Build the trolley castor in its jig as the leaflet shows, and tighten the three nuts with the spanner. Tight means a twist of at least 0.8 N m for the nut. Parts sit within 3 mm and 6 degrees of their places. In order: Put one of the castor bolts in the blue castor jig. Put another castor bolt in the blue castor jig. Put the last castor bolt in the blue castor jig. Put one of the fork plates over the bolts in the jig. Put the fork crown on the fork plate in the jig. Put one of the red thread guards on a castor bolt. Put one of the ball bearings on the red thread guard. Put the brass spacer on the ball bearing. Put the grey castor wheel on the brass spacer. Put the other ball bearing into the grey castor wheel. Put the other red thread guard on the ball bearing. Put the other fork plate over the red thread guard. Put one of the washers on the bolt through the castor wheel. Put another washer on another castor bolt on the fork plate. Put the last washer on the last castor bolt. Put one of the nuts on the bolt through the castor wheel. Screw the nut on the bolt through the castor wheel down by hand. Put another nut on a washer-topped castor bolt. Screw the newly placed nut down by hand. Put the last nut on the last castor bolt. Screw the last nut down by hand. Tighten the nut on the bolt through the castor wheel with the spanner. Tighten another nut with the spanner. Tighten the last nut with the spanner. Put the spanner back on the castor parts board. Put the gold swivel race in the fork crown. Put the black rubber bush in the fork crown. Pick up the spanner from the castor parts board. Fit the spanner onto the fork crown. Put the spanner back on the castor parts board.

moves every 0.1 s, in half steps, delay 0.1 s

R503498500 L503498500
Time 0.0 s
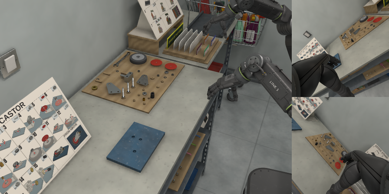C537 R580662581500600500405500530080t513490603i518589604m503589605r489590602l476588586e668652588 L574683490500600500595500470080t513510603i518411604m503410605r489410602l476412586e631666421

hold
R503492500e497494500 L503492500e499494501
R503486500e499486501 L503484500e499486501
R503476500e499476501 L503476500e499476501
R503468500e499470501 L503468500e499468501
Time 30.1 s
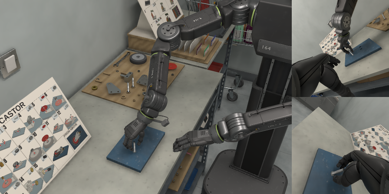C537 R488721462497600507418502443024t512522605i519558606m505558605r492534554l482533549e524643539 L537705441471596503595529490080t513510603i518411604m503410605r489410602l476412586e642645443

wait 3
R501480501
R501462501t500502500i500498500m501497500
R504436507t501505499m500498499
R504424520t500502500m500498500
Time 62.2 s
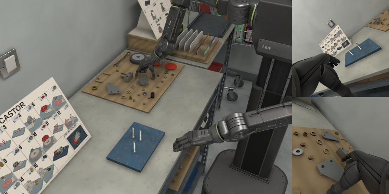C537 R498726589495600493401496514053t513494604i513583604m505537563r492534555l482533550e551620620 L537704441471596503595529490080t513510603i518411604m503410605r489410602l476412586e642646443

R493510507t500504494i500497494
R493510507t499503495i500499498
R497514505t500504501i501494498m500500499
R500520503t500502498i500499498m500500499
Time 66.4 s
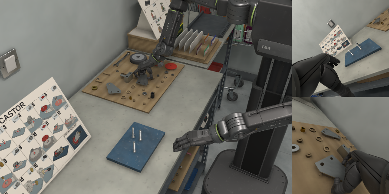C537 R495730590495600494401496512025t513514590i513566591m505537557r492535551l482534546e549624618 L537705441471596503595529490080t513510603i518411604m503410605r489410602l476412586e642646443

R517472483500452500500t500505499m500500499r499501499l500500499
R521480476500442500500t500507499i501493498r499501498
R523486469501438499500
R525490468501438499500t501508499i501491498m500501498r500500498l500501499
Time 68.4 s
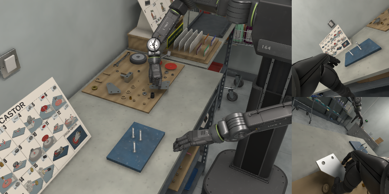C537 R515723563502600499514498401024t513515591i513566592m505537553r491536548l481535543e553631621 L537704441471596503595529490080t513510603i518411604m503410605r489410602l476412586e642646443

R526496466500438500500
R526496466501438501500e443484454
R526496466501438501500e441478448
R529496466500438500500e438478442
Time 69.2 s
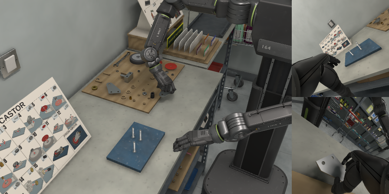C537 R523723551501600500579499439024t513515591i513566592m505537553r491536548l481535543e535626605 L537704441471596503595529490080t513510603i518411604m503410605r489410602l476412586e642646443

R526510466500438500500
R525514468500438503500
R520518472499440501500
R518524478499446501500
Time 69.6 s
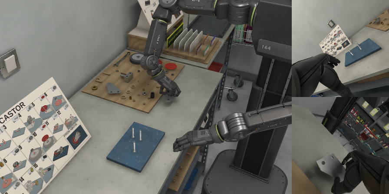C537 R528725545500600500596500473024t513515591i513566592m505537553r491536548l481535543e528627594 L537705441471596503595529490080t513510603i518411604m503410605r489410602l476412586e642646443

R515532484500454500500
R510534491500472500500
R506534498501486501500
R503526500
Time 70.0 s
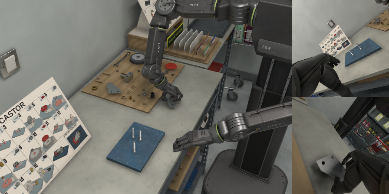C537 R530730543501600500600499496024t513515591i513566592m505537553r491536548l481535543e524630584 L537705441471596503595529490080t513510603i518411604m503410605r489410602l476412586e642646443

R503518503
R503508500
hold
hold
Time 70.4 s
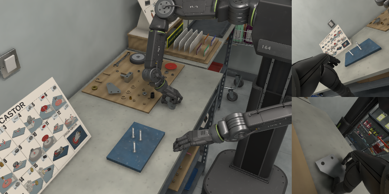C537 R530734543500600500600500498024t513514591i513566592m505537553r491536548l481535543e523632581 L537704441471596503595529490080t513510603i518411604m503410605r489410602l476412586e642646443

hold
Rt500506499i501493498m500500499
Rt500502500i500497500m500500499
R501500501t500499500i500501500m500500501
Rt499499500m500500501
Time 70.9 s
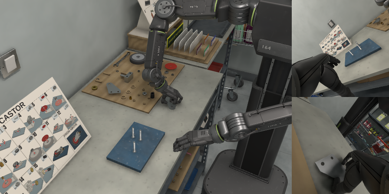C537 R530734543500600500600500498025t513514591i513566591m505537553r491536548l481535543e523632581 L537705441471596503595529490080t513510603i518411604m503410605r489410602l476412586e642646443

Rt499498500i500503500
Rt499497500i500503500
R503500500t500495502i499506504m500500501r500499501l500500501
Rt501495503m500499504r500498503l501499503
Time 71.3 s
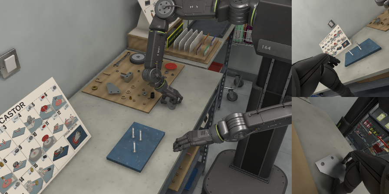C537 R529735543500600500600500498028t512512591i513568591m505537554r491536548l481535543e523632581 L537705441471596503595529490080t513510603i518411604m503410605r489410602l476412586e642646443

Rt503495502m500500505r500499502l500499502
Rt502496502m500500505r500499505l501498503
Ri500505502m500500505l501498503
Ri500505502r500500504
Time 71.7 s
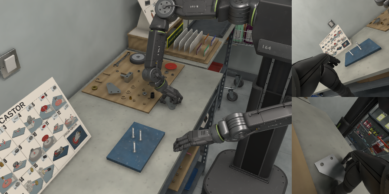C537 R530734543500600500600500498033t514507593i513570594m505537559r492534552l482533547e523632581 L537704441471596503595529490080t513510603i518411604m503410605r489410602l476412586e642646443

Rt501497501i500506501r500500502
Rt500497501i499506501r500500502l500501501
hold
hold
R501492501499508501500t499497501l500500501
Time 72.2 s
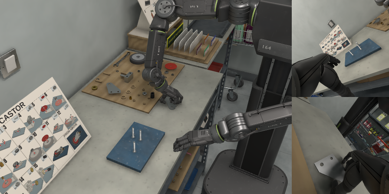C537 R530734543500600500600500498035t514507594i513572594m505537562r492534556l482533549e523632581 L537704441471596503595529490080t513510603i518411604m503410605r489410602l476412586e642646443

R501480501499516501500l500500501
R503478500500536500500i500503501
R506482500500556500500t499501500i500498500
R506488500500570500500t500502499i501497499
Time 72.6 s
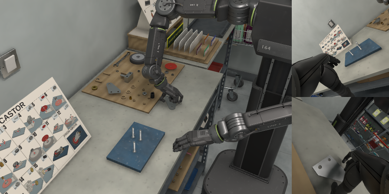C537 R529732543500600500599500484040t513504595i512576596m505537562r492534556l482533550e524630585 L537705441471596503595529490080t513510603i518411604m503410605r489410602l476412586e642646443

R504490502499574499500i500497499
R501492501499576499500
R501492501499576501500t500501500i500499500
R501490501499576501500t500503501i501496500r500500499l500500499
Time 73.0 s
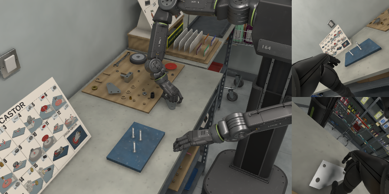C537 R530730543500600500582500443036t513506594i512573595m505537562r492534556l482533550e528628593 L537704441471596503595529490080t513510603i518411604m503410605r489410602l476412586e642646443

R503490500499574501500t500501499i500498499r500500499l501500500
R503490500500574500500t500502500i500497500
R504490502500574500500t500505500i500495500m500500498r500500498l500501498
R503490500499574501500t500499499i500501499m500500501r500500501l500501500
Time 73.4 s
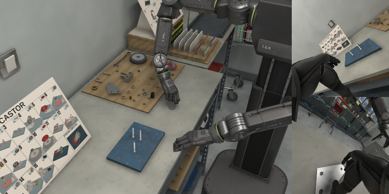C537 R530729543500600500548500412032t513509594i513570594m505537562r492534555l482533550e532625600 L537704441471596503595529490080t513510603i518411604m503410605r489410602l476412586e642646443

R503490500499574501500m500500501r500500501l500500501
R503490500499576501500
R504490502500576500500
R504492502499574499500
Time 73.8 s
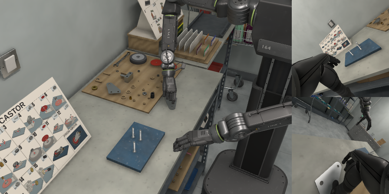C537 R530728543500600500503500400034t513508593i513571593m505537563r492534556l482533550e536623606 L537704441471596503595529490080t513510603i518411604m503410605r489410602l476412586e642646443

R503492500499574499500e521510524
R503492500499574501500e509506510
R503490500500574503500e492500494
R503490500499574501500e479498479
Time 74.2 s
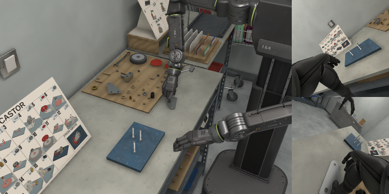C537 R530727543500600500458500409034t513507593i513571593m505537563r492534556l482533550e540624610 L537704441471596503595529490080t513510603i518411604m503410605r489410602l476412586e642646443

R503492500500574500500e470502466
R501492499500574500500e463506458
R501492499501574501500e460512452
R501494501501574501500e463516452
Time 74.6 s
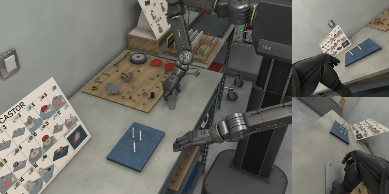C537 R530725543500600500422500437034t513507593i513571593m505537563r492534556l482533550e536623606 L537704441471596503595529490080t513510603i518411604m503410605r489410602l476412586e642646443

R503496500501574501500
R503500500500576500500
R503506500501572501500
R501514499501558501500
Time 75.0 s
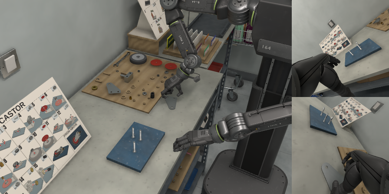C537 R530725543500600499402500479034t513507593i513571593m505537563r492534556l482533550e530627597 L537704441471596503595529490080t513510603i518411604m503410605r489410602l476412586e642646443

R501520499501540501500
R501516499501522501500
R503508500
hold
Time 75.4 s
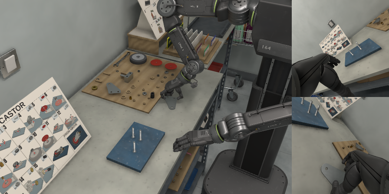C537 R529728543499600500400499502034t513507593i513571593m505537563r492534556l482533550e526632589 L537705441471596503595529490080t513510603i518411604m503410605r489410602l476412586e642646443

hold
hold
hold
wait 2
R504508502500498500500
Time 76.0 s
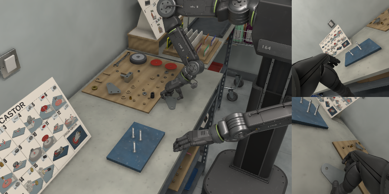C537 R529728543499600500400499502034t513507593i513571593m505537563r492534556l482533550e526632589 L537705441471596503595529490080t513510603i518411604m503410605r489410602l476412586e642646443

R505520503500496500500
R504528504499494501500
R503530503499492501500
R504526502
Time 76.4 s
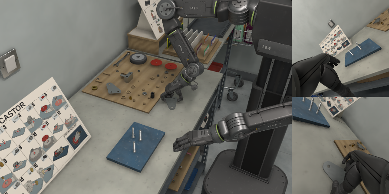C537 R530731543499600500400499500034t513507593i513571593m505537563r492534556l482533550e526634587 L537704441471596503595529490080t513510603i518411604m503410605r489410602l476412586e642646443

R503520500e500516494
R503510500
Rt501500500
Rt500500501
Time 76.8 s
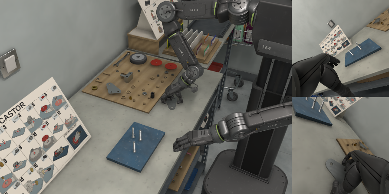C537 R530734543499600499400499498034t513508592i513571593m505537563r492534556l482533550e526636586 L537704441471596503595529490080t513510603i518411604m503410605r489410602l476412586e642646443

hold
Rt501499501
R501504501t500503499i500497499
Rt501505499i501494499
R500504500
hold
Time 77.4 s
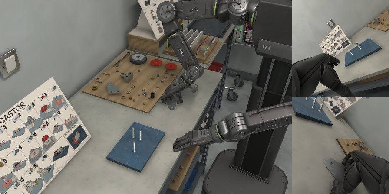C537 R530735543499600499400499498030t513510591i513569592m505537563r492534556l482533550e526636586 L537704441471596503595529490080t513510603i518411604m503410605r489410602l476412586e642646443

Rt501506500i501495500
hold
Rt500501500i500499500
Rt500504499i500496499m500500499r500500499l500500499
Rt500505499i500495498m500500497r500500498l500500498
Rr500500497
Rt500506499i501494498m500500497l501500498
Ri501493498m500500497r500500498l501500498
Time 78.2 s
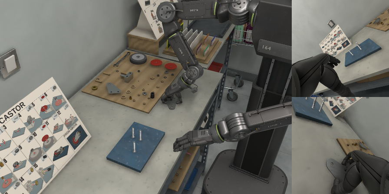C537 R530735543499600499400499498026t513512591i513566591m505537560r492534553l482533548e526636586 L537704441471596503595529490080t513510603i518411604m503410605r489410602l476412586e642646443

hold
Rt500508499i501491498m500500497r500500498l500500498
hold
Rt500509498i501490497m500500498r500500498l500500498
Rm500500498r500500498l500501498
hold
R501500501
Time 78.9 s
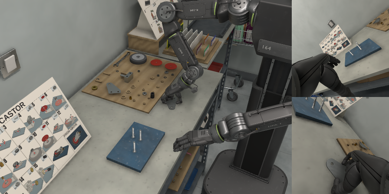C537 R530735543499600499400499498026t513513591i513566591m505537554r492534549l482534544e525636586 L537704441471596503595529490080t513510603i518411604m503410605r489410602l476412586e642646443

R501494501m500501499r500501499l500501499
R501486501
R503474500500496500500
R501462499500490500500
R498456491499484501500r500501499
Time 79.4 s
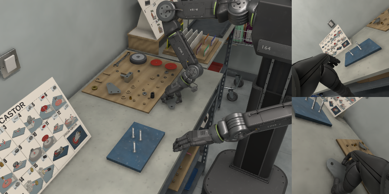C537 R530733543499600500400499497026t513513591i513566591m505538553r492535548l482535543e526635587 L537705441471596503595529490080t513510603i518411604m503410605r489410602l476412586e642646443

R491454484499476501500
R481460466500470500500
R472468450500468500500
R464476435500466500500
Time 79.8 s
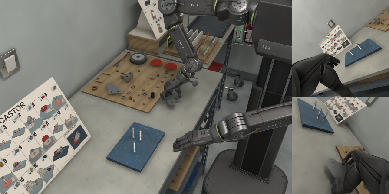C537 R528726540499600499401499484026t513513591i513566591m505538553r492535547l482535543e528630593 L537704441471596503595529490080t513510603i518411604m503410605r489410602l476412586e642646443

R462480430500466500500
R459482427500468500500
R458482425499472501500
R458484425499478501500t501505499i501495500m500500499r499501499
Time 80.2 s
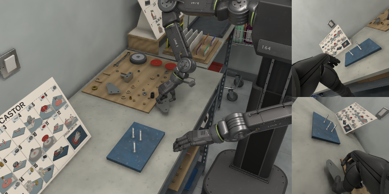C537 R521722528500600500407500464016t513519589i514558589m505538553r492535547l482535543e527629592 L537705441471596503595529490080t513510603i518411604m503410605r489410602l476412586e642646443

R504498504500500500500t500496502i499501503m500499509r500498508l500498507
Rt501500502i500498503
Rt501501501i500497502
Rt501504500i501496500
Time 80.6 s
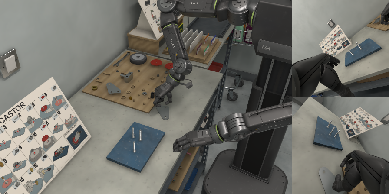C537 R519722524500600500408500460013t514520590i514556591m505537560r492533553l482533548e527629591 L537705441471596503595529490080t513510603i518411604m503410605r489410602l476412586e642646443

R503500500t500504500i500495500
Rt500504500i500495500
Ri500495500
Rt500503500i501495500
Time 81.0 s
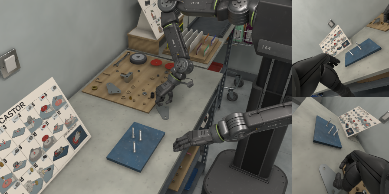C537 R519722525500600500408500461006t514525591i515550592m505537562r492533555l482533550e527629591 L537705441471596503595529490080t513510603i518411604m503410605r489410602l476412586e642646443

Rt500503500i501495500
Rt500503500i501495500
Rt500504500
R504502499500506500500t500498500i499509500
